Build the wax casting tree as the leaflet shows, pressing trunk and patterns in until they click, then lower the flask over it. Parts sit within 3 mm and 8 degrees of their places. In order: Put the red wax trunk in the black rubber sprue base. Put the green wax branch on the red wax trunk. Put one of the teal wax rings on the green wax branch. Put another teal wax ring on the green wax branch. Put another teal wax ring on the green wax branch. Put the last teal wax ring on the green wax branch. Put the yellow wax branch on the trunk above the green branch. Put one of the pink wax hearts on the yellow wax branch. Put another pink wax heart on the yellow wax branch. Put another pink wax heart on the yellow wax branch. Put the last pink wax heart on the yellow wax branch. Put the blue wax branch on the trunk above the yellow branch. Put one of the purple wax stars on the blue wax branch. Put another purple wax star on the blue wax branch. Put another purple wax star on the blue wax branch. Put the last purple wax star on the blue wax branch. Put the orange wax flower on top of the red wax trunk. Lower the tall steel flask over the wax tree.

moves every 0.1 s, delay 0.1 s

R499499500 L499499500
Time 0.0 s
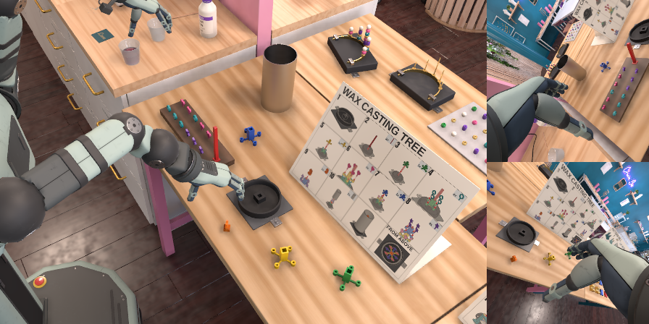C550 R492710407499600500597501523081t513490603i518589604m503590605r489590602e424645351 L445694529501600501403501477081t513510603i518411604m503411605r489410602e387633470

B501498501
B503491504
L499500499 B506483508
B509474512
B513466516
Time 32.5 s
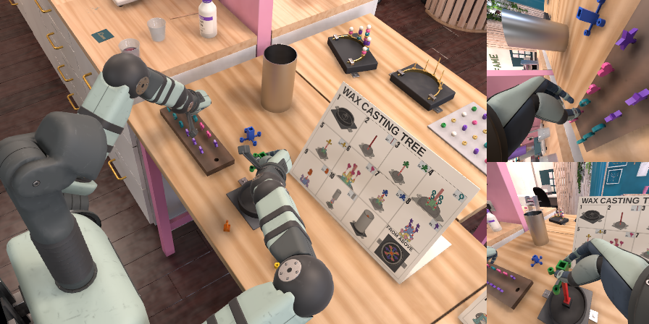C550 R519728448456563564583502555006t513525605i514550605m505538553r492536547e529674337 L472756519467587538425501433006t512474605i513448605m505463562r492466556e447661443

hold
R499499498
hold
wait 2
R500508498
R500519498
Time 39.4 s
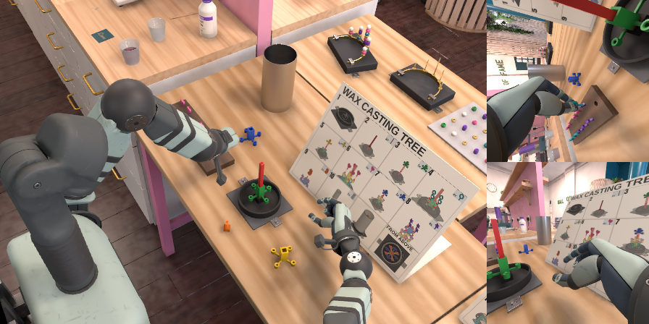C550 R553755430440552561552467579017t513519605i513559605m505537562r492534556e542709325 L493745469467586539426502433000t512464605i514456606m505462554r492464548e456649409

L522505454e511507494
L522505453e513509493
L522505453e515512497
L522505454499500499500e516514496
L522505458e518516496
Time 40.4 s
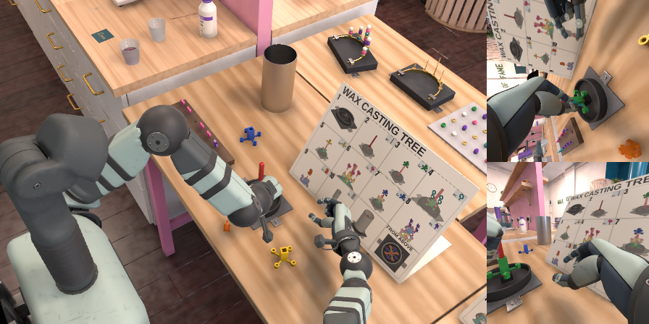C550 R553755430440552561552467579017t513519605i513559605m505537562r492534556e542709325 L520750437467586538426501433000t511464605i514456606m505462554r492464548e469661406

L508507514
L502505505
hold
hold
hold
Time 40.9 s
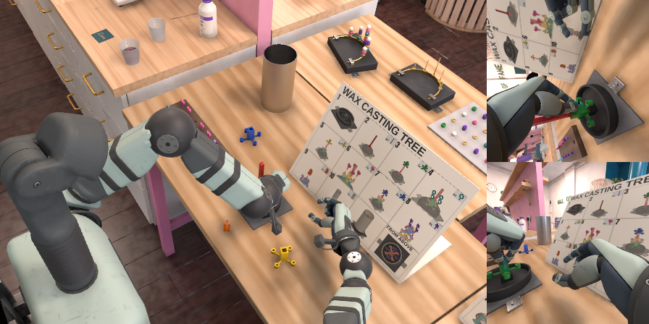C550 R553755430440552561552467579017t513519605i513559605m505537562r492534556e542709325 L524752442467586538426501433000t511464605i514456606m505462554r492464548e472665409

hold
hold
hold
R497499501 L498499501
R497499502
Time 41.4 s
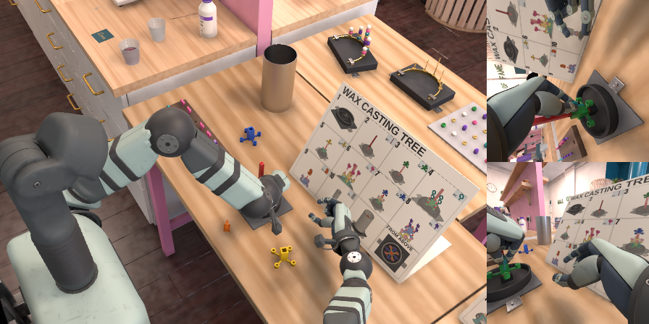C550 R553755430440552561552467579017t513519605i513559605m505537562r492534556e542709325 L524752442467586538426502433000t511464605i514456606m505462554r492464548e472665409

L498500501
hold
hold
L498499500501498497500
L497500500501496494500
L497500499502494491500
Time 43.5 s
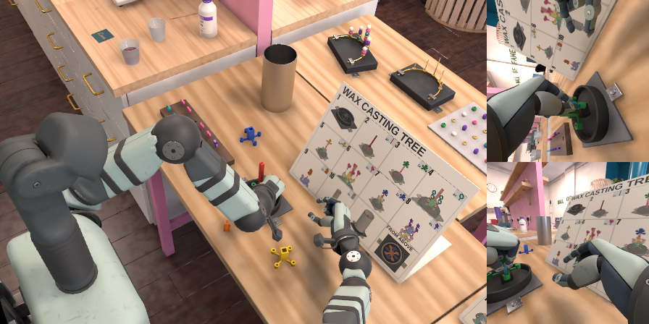C550 R553755431440552561552467579017t513519605i513559605m505537562r492534556e542709326 L523757442479590539436517425000t511463605i514456606m505462554r492464548e474668408

hold
hold
L498499501501499498500r500499499
L498497501501497497500
L498497501
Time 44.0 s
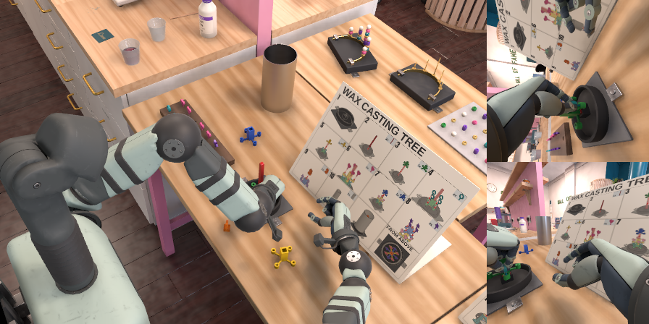C550 R553755431440552561552467579017t513519605i513559605m505537562r492534556e542709326 L523757442479589539437518425000t510463605i514456606m505462553r492464547e475669409

hold
L498501500
L498503500
L498506500
L498508501
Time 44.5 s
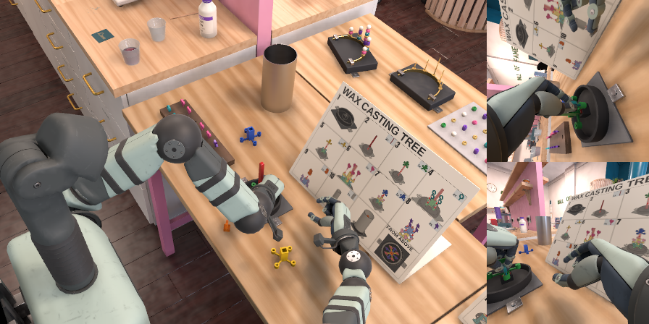C550 R553755431440552561552467579017t513519605i513559605m505537562r492534556e542709326 L523757442480590539439520424000t510463605i514456606m505462553r492463546e475669409

L498510501500500500500
L498511501
L498511500
hold
L497506501
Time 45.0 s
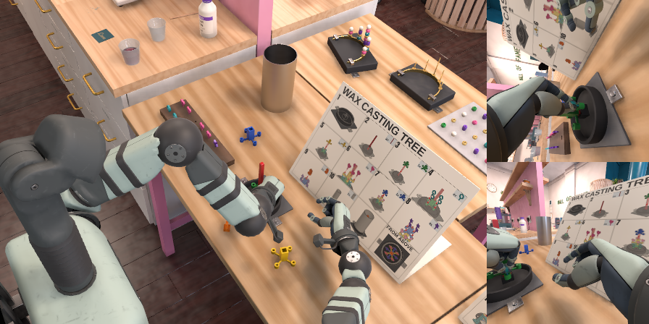C550 R552755430440552561552466579017t513519605i513559605m505537562r492534556e542710326 L523758442481589541439522424000t509462604i514456606m505462553r492463546e476671408

L497500501
L497496501
L498493500
L498493500
hold
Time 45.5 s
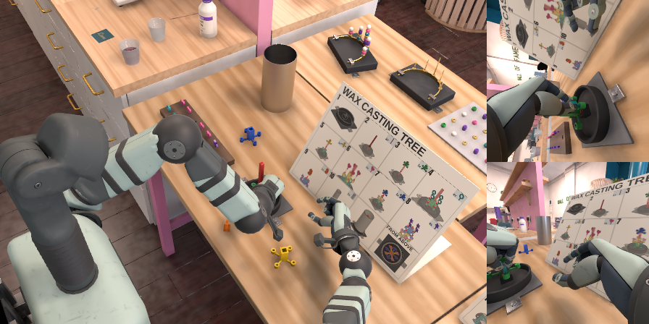C550 R553755431440552561552467579017t513519605i513559605m505537562r492534556e542710326 L523757442480590540439520424000t510463605i514456606m505462553r492463546e475669409

hold
hold
hold
L498503500
L498506500t503489497i502512496
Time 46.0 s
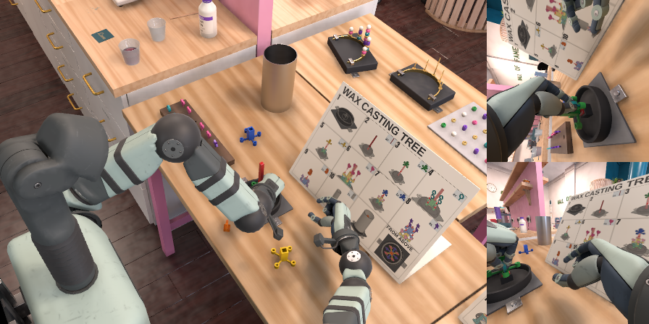C550 R553755431440552561552467579017t513519605i513559605m505537562r492534556e542709326 L523756442480590540439520424000t510463605i514456606m505462553r492463546e474669409

Lt501496499i501504499
Lt500499499i500499500
Lt500499499
Lt500500499i499498500
hold
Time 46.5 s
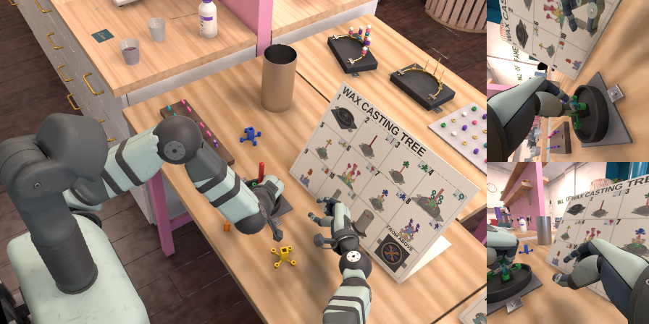C550 R553755431440552561552467579017t513519605i513559605m505537562r492534556e542709326 L523757442480590540439520424000t509465605i515456606m505462553r492463546e475670408

Lt501502499i499495500
Lt502506500i499490500m500501503r500501502
Lt503509499i498486498m500500505r500501504
Lt503507500i499490498m500500505r500501504
L499500500t501503500i499497500r500501505
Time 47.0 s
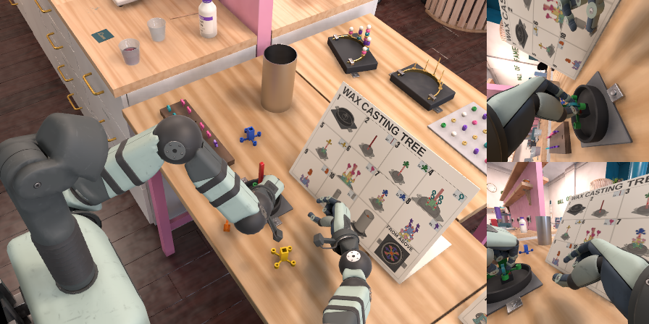C550 R553755431440552561552467579017t513519605i513559605m505537562r492534556e542709326 L523757442480590540439520424002t511471604i513450605m505463556r492464548e475670408

Li500502501m500500502r500501504
Lm500500502r500501504
hold
L498498500m500501503
L497492499
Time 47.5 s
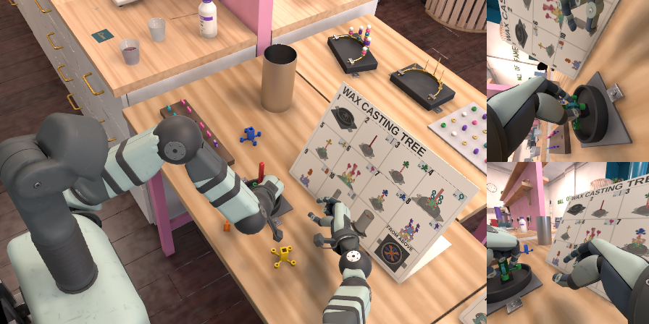C550 R553755431440552561552467579017t513519605i513559605m505537562r492534556e542709326 L523757442480590540439520424007t512474604i513447605m505463560r492466555e475670408

L494485498
L481484492500501501500
L468486489500502503500
L461491499500502504500
L461495515500502504500
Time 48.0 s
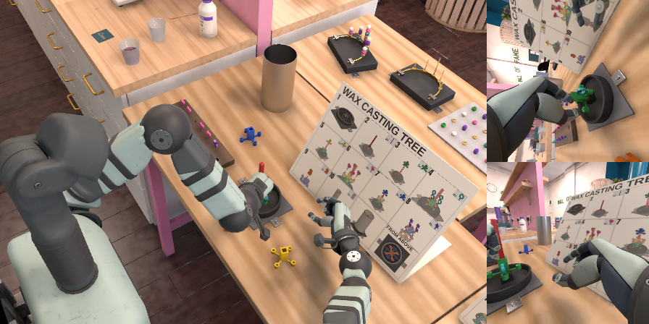C550 R553755431440552561552467579017t513519605i513559605m505537562r492534556e542709326 L515751439479589540437519425006t512474604i513448605m505464562r492466555e470663408

L465498531500502504500
L469501542500502504500e481494535
L471502546500502504500e479497539
L471502546499502504500
L471500546500502504500
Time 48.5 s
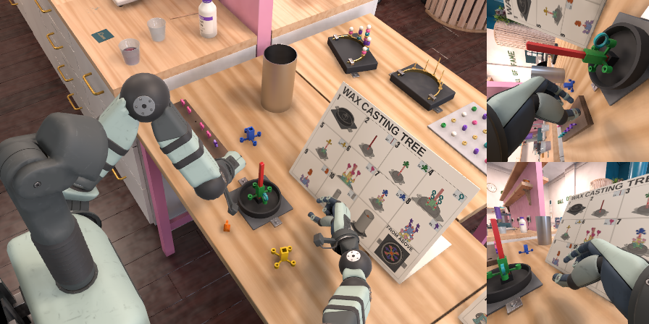C550 R553755431440552561552467579017t513519605i513559605m505537562r492534556e542709326 L498751456474587541433514427006t512474604i513448605m505464562r492466555e460657423

L472500545500502504500
L472501545500502504500
L472501545500502504500
L472501545501502504500
L471501545501502504500e465507528
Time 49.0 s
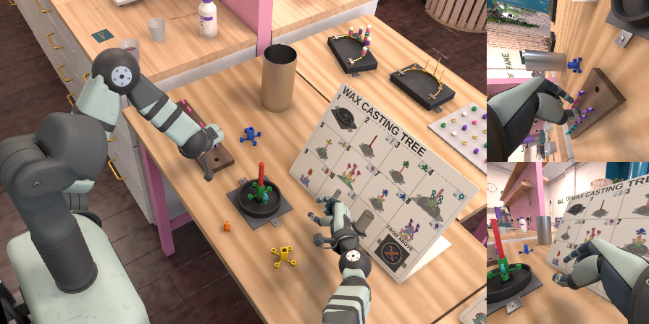C550 R553755431440552561552467579017t513519605i513559605m505537562r492534556e542709326 L481751484468585542429508430006t512474604i513448605m505464562r492466555e444656440

L471501544500503504500
L470501543500503504500
L471501541500502503500
L474502537500502503500
L482506525
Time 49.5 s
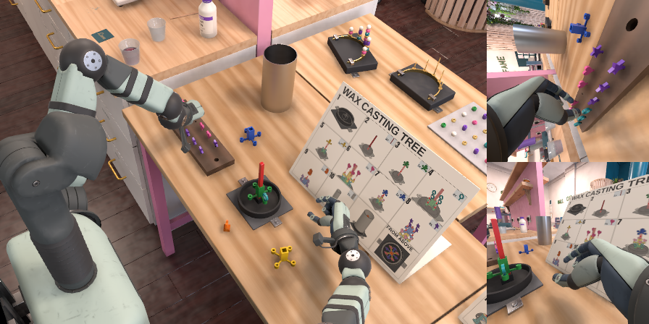C550 R552755431440552561552467579017t513519605i513559605m505537562r492534556e542709326 L466753508464583543426503433006t512474604i513448605m505464562r492466555e424660452

L490509512501501501500
L496506503501500501500
hold
hold
L500499498
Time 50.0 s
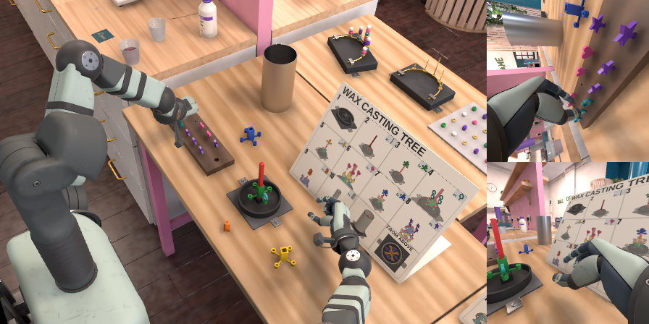C550 R552755431440552561552467579017t513519605i513559605m505537562r492534556e542709326 L462756513463582544425502434006t512474604i513448605m505464562r492466555e421663455

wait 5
L500498498
hold
L500499498
L500499498
hold
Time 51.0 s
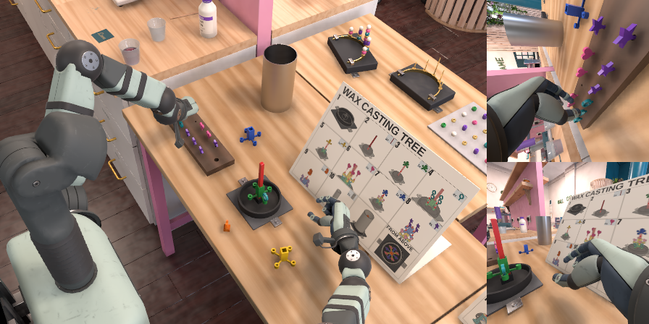C550 R552755431440552561552467579017t513519605i513559605m505537562r492534556e542709326 L463755513463582544425502434006t512474604i513448605m505464562r492466555e421663455

L499500499
L499506499
L499512499499499500500
L499515499
L499513499
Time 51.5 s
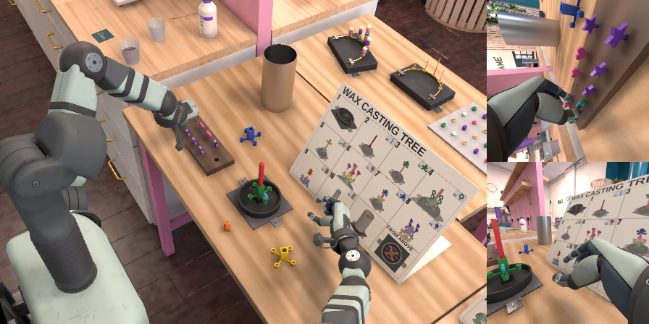C550 R552755431440552561552467579017t513519605i513559605m505537562r492534556e542709326 L463759513462582543426501433006t512474604i513448605m505464562r492466555e422664456

L499508499
hold
hold
Lt500499500i500501500
Lt500495500i500504500
hold
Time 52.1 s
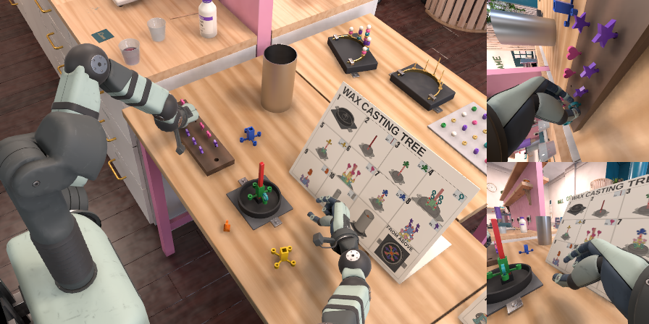C550 R552755431440552561552467579017t513519605i513559605m505537562r492534556e542709326 L462762513463582543426501433006t512474604i513448605m505464562r492466555e424667457

Lt501495500i501505500
Lt501496500i501505500
Lt500496500i500505500
Lt500496500i500505500
Lt500499500i500502500
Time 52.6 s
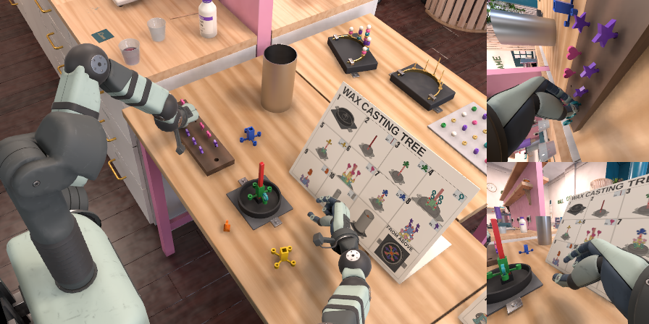C550 R552755431440552561552467579017t513519605i513559605m505537562r492534556e542709326 L462762513463582543426501433000t513467604i514455606m505464562r492466555e424667457

L500498498t500494498i501507498m500500499r500500499
L500491498t501492497i502509497m500500497r500500497
L502483497t501491497
L513477492m500500497r500500498e505490492
L526473485m500500497r500500498e516488488
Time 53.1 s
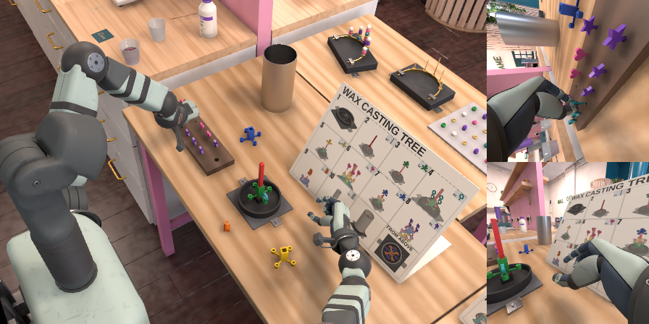C550 R552755431440552561552467579017t513519605i513559605m505537562r492534556e542709326 L463758512463582543426501433000t513465604i515457605m505464559r492466552e423665456

L536472480500500501500r500500498e526488483
L541473478m500500497r500500498
L542475477499499501500r500499498
L542477477499499501500m500499498
L543481477r500499499
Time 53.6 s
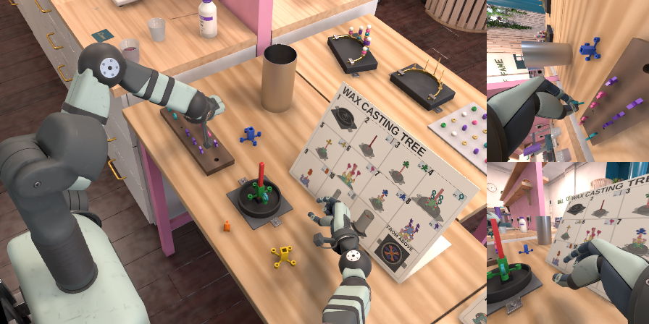C550 R553755431440552561552467579017t513519605i513559605m505537562r492534556e542710326 L484744501461582542426500433000t513465604i515457605m505464555r492465549e435658447

L545483478500500501500r500499499
L546485478
L546486477500500501500
L544489474499500501500
L541494470
